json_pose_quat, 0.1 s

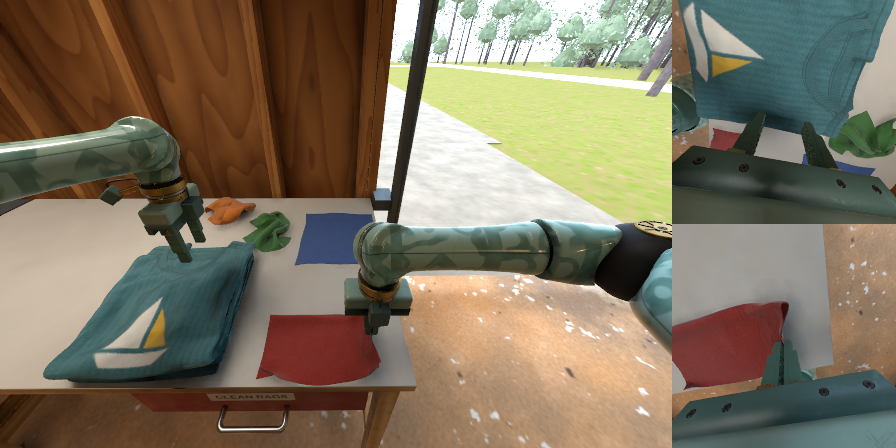R 450 -71 876, 1 0 -100, 0 -100 0, 3. L 562 301 990, 0 0 -100, 100 1 0, 52. Base. Head 0 36. Camera 184 0 1318, 81 0 -58, 0 -100 0
{"right": {"position": [0.450, -0.071, 0.876], "rotation": [0.002, -1.000, 0.000, -0.003], "gripper": 0.003}, "left": {"position": [0.562, 0.301, 0.990], "rotation": [0.002, -0.705, -0.710, 0.000], "gripper": 0.052}, "base": [0.000, 0.000, 0.000], "head": [-0.001, 0.620]}

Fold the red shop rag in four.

{"right": {"position": [0.450, -0.064, 0.883], "rotation": [-0.003, -1.000, 0.000, -0.002], "gripper": 0.000}}
